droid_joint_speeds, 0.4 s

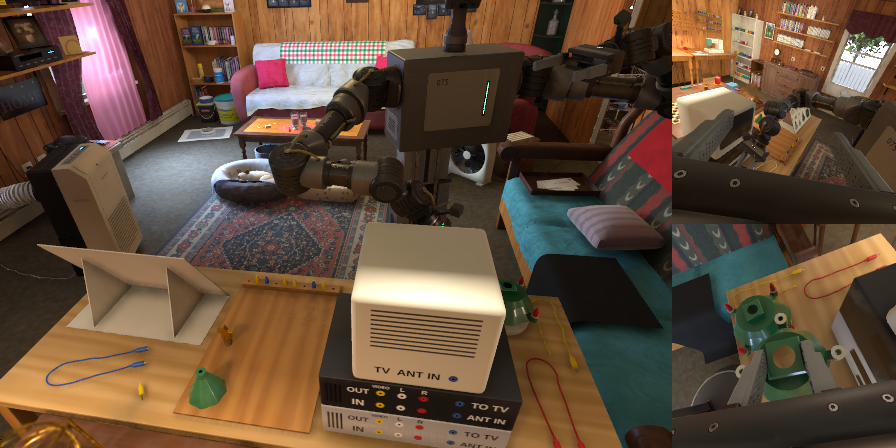R joints 67 47 -80 119 -49 -18 -95, 500 -130 979, 30 58 -76, 89 -46 0, 40. L joints 78 54 -35 138 -41 15 -65, 382 98 1391, 12 -98 -14, -99 -12 0, 110. Torso joints 816. Camera 1217 -547 1600, -83 13 -54, 17 98 -3

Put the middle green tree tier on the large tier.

[-0.01, -0.24, -0.05, -0.35, 0.00, 0.29, -0.44, 0.75, 0.00, 0.00, 0.00, 0.00, 0.00, 0.00, 0.00, 0.00, 0.000]
